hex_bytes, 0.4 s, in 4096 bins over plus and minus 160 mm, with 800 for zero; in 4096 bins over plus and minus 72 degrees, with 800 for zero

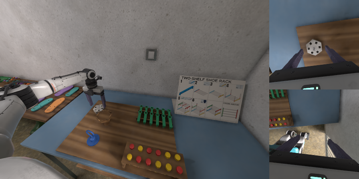R 393 232 -16, 0 100 0, 90 0 -44, 128. L -284 483 516, 0 100 -1, 98 0 -20, 100. Base. Camera 552, 0 55 84, 100 0 0

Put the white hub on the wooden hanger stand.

8008008008008008000007FA801986800800800380800800800
